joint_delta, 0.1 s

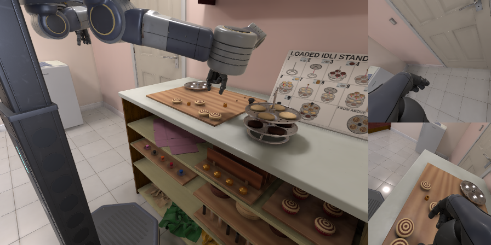R joints 67 78 -84 76 114 -87 -63, 449 -306 1005, -20 3 -98, 26 96 -2, 33, tips 15 14 124, 15 80 125, 7 44 74, -10 40 66, -22 39 60. L joints -1 103 71 111 -73 -93 -72, 336 504 1167, 0 0 -100, -79 -61 0, 96, tips 15 12 123, 21 -106 124, 4 -106 125, -13 -107 122, -28 -104 102. Torso joints 633. Base. Camera -237 -687 1230, 70 56 -44, 62 -78 -1

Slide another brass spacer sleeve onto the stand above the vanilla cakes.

R431487488479510527563499t500500500i500500500m500500500r500500500l500500500 L500500501501501500499500 B500500500
